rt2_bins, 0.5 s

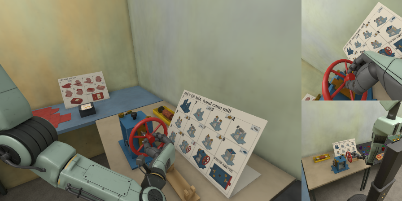R 515 -57 165, 12 99 -4, 99 -12 -1, 22, tips 19 33 148, 30 72 150, 7 75 149, -13 51 67. Base. Camera 261 -510 553, 47 79 -38, 83 -54 -10

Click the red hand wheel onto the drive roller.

0 123 130 121 135 125 127 239 128 128 128 128 128 128 128 128 128 128 128 128 128 128 128
